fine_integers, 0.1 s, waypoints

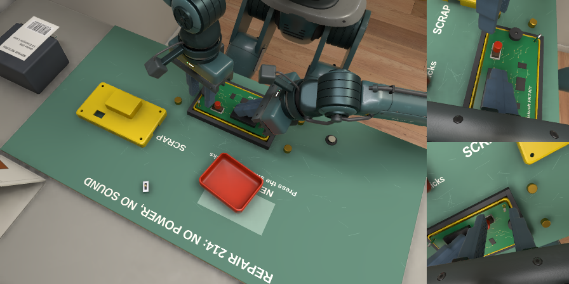R 410 -68 81, 1 -1 -100, -25 -97 0, 31. L 389 12 55, 0 -72 -69, -100 0 0, 0. Base. Camera 756 134 617, -43 -22 -88, -46 89 0
40997,-6847,8082,31116,-4028,139,3099,38915,1172,5542,17411,-17489,7435,0,0,0,0

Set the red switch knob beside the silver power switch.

39517,-4074,8153,31447,-199,114,2349,38867,1210,5277,17479,-17463,7273,0,-30,-16,0
